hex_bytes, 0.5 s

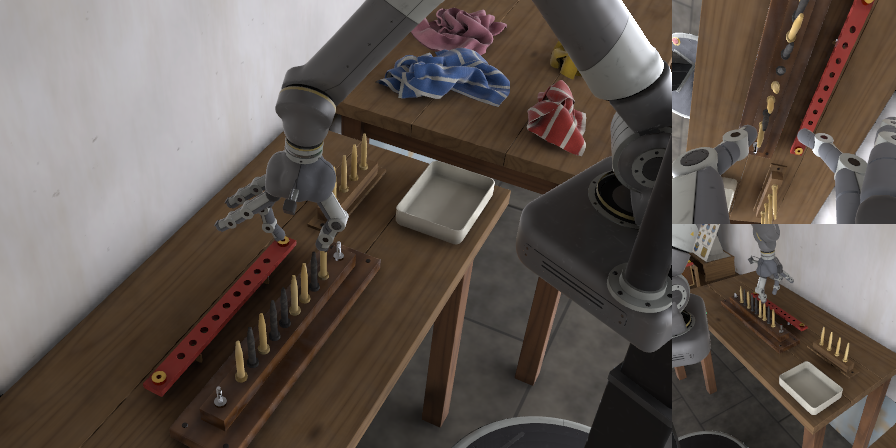R -61 952 1060, -9 100 2, -97 -9 22, 55, tips 0 -49 176, 30 123 159, 0 29 178, -30 125 157. Base. Camera 1965, 1 66 75, 100 -1 0

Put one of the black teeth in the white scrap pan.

77669A9B17F07FF742CBE8008A08028008008008007FD800800800800800800800
